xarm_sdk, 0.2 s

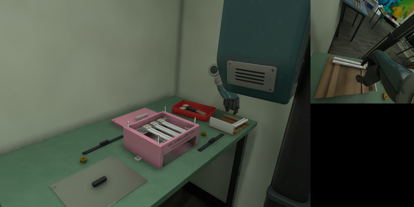R 261 -460 886, -7 -7 -100, -89 45 3, 21, tips 15 22 124, 15 72 125, 7 43 74, -10 40 66, -21 38 59. Camera -114 592 1322, 60 -71 -36, -76 -65 3
arm.set_servo_cartesian([261.1, -460.5, 886.3, 178.3, -5.2, -116.4])
arm.set_gripper_position(186)
arm.move_thumb(15.0, 21.7, 124.1)
arm.move_index(15.4, 72.0, 125.3)
arm.move_middle(6.5, 43.4, 73.7)
arm.move_ring(-10.0, 40.2, 65.8)
arm.move_little(-21.3, 38.5, 59.4)

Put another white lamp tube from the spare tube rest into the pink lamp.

arm.set_servo_cartesian([236.3, -462.2, 879.7, 176.8, -7.7, -107.2])
arm.move_thumb(15.5, 21.6, 124.2)
arm.move_index(15.3, 72.5, 125.1)
arm.move_middle(6.5, 43.1, 73.8)
arm.move_ring(-9.5, 40.0, 65.1)
arm.move_little(-21.1, 38.5, 59.4)
